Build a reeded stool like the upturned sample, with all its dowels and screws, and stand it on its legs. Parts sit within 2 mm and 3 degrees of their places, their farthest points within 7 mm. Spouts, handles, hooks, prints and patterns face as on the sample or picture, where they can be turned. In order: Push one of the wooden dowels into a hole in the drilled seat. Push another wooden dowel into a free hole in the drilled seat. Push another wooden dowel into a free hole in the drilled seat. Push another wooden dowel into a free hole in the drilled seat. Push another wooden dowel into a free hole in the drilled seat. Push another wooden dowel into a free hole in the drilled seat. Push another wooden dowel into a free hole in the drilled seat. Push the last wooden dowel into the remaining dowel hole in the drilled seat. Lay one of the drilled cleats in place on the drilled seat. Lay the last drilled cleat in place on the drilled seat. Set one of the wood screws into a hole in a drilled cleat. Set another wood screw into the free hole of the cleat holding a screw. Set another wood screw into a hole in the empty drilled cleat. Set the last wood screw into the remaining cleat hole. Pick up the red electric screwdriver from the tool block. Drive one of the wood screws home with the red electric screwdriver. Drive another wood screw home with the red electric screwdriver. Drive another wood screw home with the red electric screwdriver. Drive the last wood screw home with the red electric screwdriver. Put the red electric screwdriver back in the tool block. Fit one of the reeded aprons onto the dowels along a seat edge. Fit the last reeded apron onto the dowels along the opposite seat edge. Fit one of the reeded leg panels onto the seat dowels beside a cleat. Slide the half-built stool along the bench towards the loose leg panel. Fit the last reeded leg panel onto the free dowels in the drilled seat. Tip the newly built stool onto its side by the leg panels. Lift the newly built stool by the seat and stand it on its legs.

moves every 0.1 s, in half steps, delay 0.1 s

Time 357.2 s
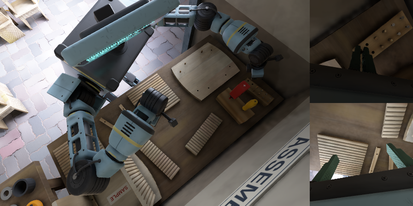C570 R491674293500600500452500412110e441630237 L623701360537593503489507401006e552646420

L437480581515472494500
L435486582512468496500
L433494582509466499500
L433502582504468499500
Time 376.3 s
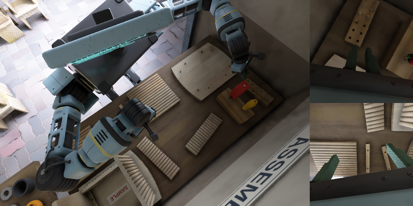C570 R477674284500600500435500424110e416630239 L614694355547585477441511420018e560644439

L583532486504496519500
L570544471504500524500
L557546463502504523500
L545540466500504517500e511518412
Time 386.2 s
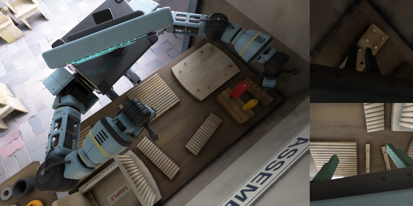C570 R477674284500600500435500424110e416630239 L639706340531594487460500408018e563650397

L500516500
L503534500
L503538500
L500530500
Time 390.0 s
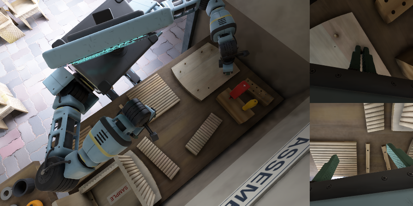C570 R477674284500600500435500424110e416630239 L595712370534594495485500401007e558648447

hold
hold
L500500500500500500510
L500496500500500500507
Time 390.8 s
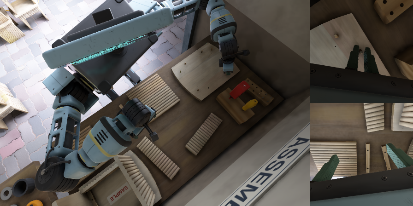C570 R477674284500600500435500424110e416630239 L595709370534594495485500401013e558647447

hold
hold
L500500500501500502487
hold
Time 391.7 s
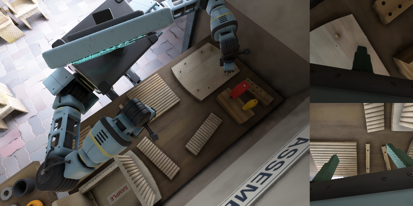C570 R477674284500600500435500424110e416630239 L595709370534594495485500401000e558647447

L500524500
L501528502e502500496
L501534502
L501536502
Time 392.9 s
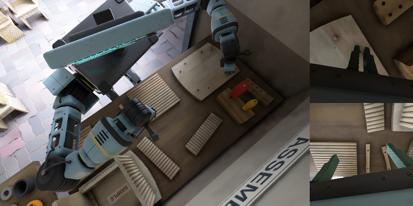C570 R477674284500600500435500424110e416630239 L598706367533594494482500402018e559645444

L566446441500526500500e516474442
L573462434500528500500e518478429
L577476432502530499500e517490420
L577500432502530499500e517504412
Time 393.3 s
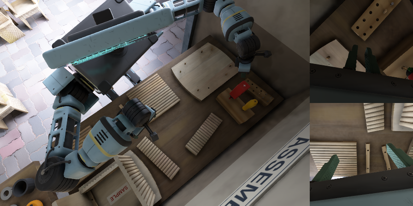C570 R477674284500600500435500424110e416630239 L613695354531594487463500407018e563641429

L577520432499530498500e512518409
L571536438499528498500e506524408
L561546447499524498500
L546540461499516498500
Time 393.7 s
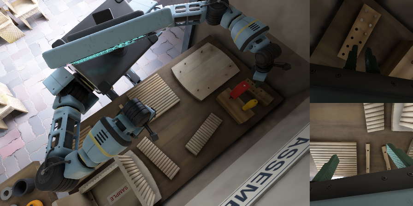C570 R477674284500600500435499424110e416630239 L628700340528594481444500417018e564646408

L530534474502510499500
L515518487502506499500
hold
L501500502499500498500
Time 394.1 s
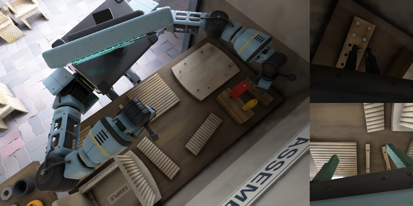C570 R477674284500600500435500424110e416630239 L634705335526594479438500422018e563649400

hold
hold
L500520500
L498536501
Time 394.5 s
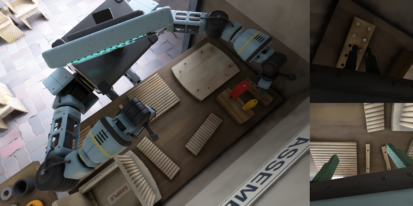C570 R477674284500600500435500424110e416630239 L634705335527594479438500422018e563650400

L498540501
L500530500
L500518500
hold
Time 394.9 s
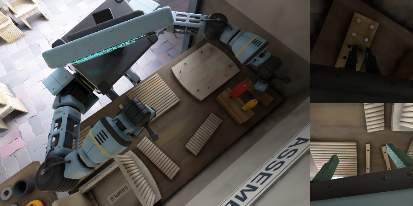C570 R477674284500600500435500424110e416630239 L633713335527594479438500422018e563653400

hold
L499500498500500500482
hold
hold
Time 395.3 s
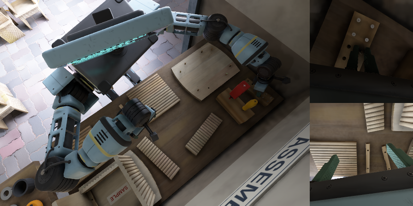C570 R477674284500600500435500424110e416630239 L633713335527594479438500422007e563654400

hold
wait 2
L500478500
L497458502
L482450513498500504500
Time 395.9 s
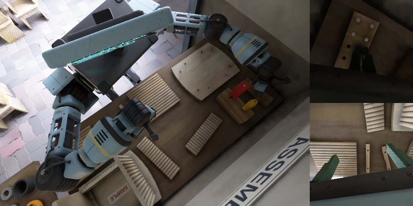C570 R477674284500600500435500424110e416630239 L633710335527594479438500422006e563651401

L462456526495500511500
L441464541493500515500e503470588
L421474551493500517500
L408476550491502519500
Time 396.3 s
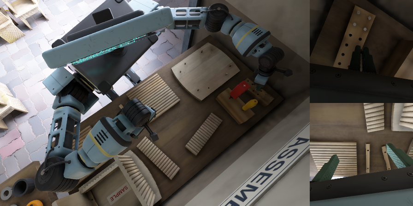C570 R477674284500600500435500424110e416630239 L624702342520595476438493422006e564646419

L403476543492506516500
L401474533494510512500
L397476524497512510500
L396484512500512503500e485492552
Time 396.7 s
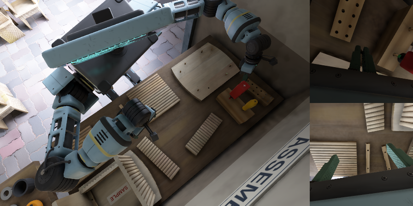C570 R477674284500600500435500424110e416630239 L603696351509595470436482425006e561645437

L396494502502512496500e488492538
L398508491506508491500e492496516
L405524483508502487500e500498497
L420540483507494483500e506500484
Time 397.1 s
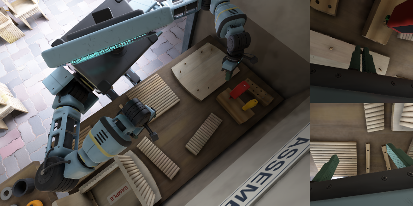C570 R477674284500600500435500424110e416630239 L581696351512595472431488429006e560644442

L435550487507486483500
L454546491506486488500
L472534495504488492500
L486516498
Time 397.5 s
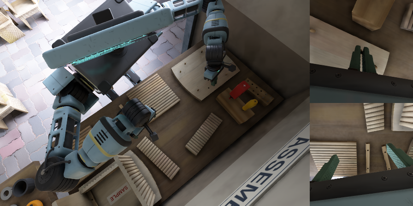C570 R477674284500600500435500424110e416630239 L568705348525594478436499423006e561646437

hold
L498500501500500500500
hold
hold
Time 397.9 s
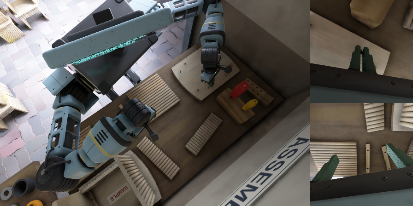C570 R477674284500600500435500424110e416630239 L567707348527594479438500422006e561646436

L500510500
L500518500
L500520500
L500516500
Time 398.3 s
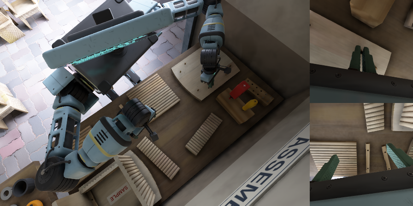C570 R477674284500600500435500424110e416630239 L567709349527594479438500422006e562647436

L500514500
L500514500
L500514500
L500512500
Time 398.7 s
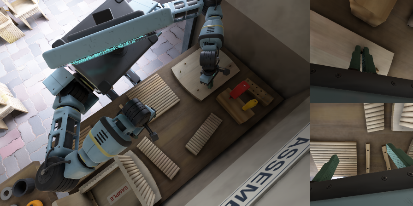C570 R477674284500600500435500424110e416630239 L567712349527594479438500422006e562648436

L500510500
hold
hold
L500502500501500502510
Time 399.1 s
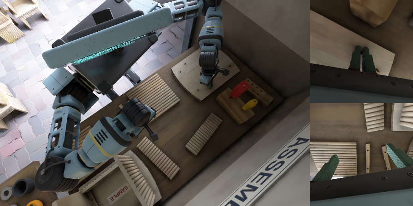C570 R477674284500600500435500424110e416630239 L567713348527594479438500422006e562649436

L500496500500500500507
L500486500
L498480501
L498480501
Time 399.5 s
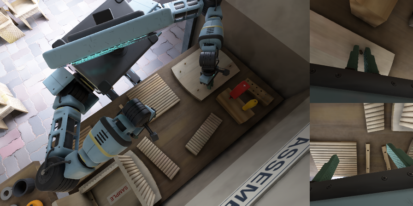C570 R477674284500600500435500424110e416630239 L567711348527594479438500422013e562648436

L500484500e500486503
hold
hold
L500500500
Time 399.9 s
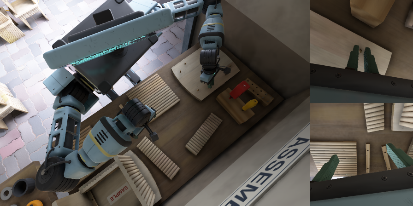C570 R477674284500600500435500424110e416630239 L567709349527594479438500422013e561646436

L500500500501500502487
hold
hold
hold
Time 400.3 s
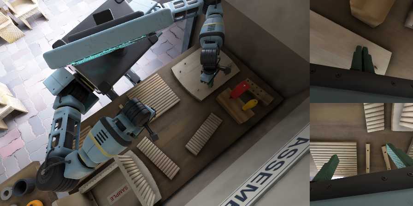C570 R477674284500600500435500424110e416630239 L567709349526594479438500422000e562646436

L500506500
L500516500
L500522500
L500524500
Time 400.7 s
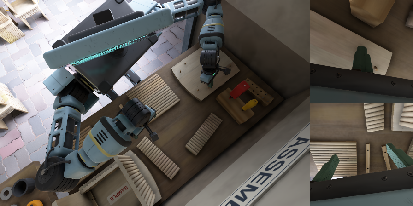C570 R477674284500600500435500424110e417630239 L567710349527594479438500422000e562647436

L500534500
L500538500
L500536500501500502500
hold
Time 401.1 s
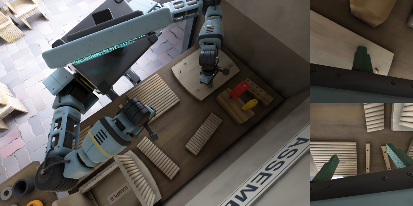C570 R476674284500600500435500424110e417630239 L567712348528593478438500422000e562648436

hold
hold
L500522500
L500508500
L500488497500500503500
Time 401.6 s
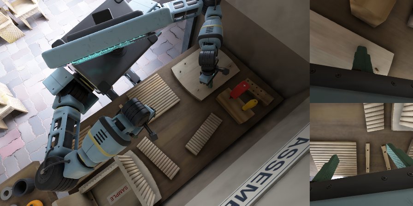C570 R477674284500600500435500424110e416630239 L567712349527594479438500422000e562648436

L499468496496500498500
L497462495495500496500
L495472496495500496500e497486507
L498486497
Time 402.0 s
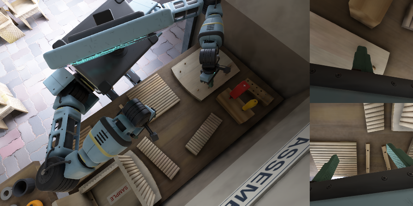C570 R477674284500600500435500424110e416630239 L566706348528593476438499422000e561646437

hold
hold
hold
hold
B496496500
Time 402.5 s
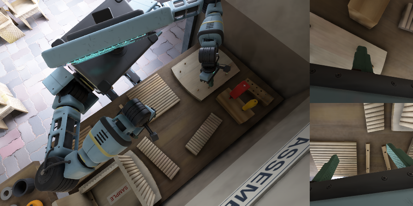C570 R477674284500600500435500424110e416630239 L566705347529593476438499422000e561645437

B488490499
B479483499
L494496502499500498500 B472477499
B467472498
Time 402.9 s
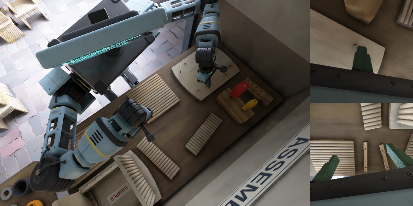C570 R469674284499600500435499424110e406629239 L558705347529593475438499422000e551645437

B463468498
B461466498
B461467498
B463469497
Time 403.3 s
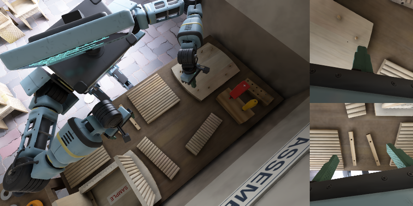C570 R447674283500600500435500424110e383629239 L536705346529592475437499422000e529646436

B467472498
B473477498
B480483499
B488489499
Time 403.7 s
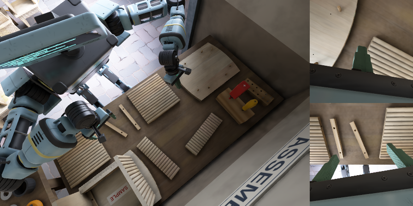C570 R428674283500600500434500425110e366630239 L518705345529592475437499423000e514646435

L504502499
hold
hold
hold
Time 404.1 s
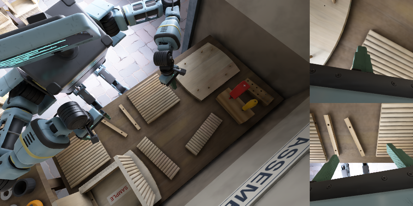C570 R426674283500600500434500425110e364630239 L516705345529592475437499423000e512645435

hold
hold
hold
L497498500500500500529
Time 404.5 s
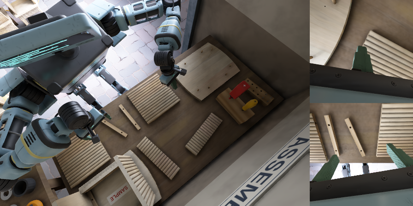C570 R426674283500600500434500425110e364630239 L516705345529592475436499423000e512645435

L479490491502502503500
L455480481505504504500
L430472471507506507500
L413468466510506510500
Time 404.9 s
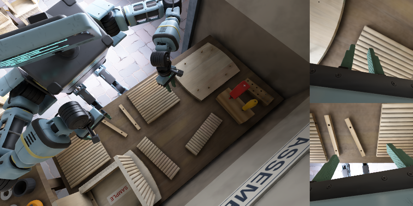C570 R426674283500600500434500425110e364629239 L507701341525594477435499424029e513643428

L402470461511508512500e506468418
L398476459512508511500e502468406
L397486458512508511500e497472402
L396496456512508514500
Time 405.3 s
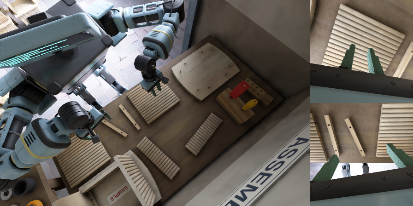C570 R426674283500600500434500425110e364629239 L485696333517597484430501428029e514637409

L395506459512508514500
L395512459511508512500
L398522459511508512500
L401530460511508512500e466512399
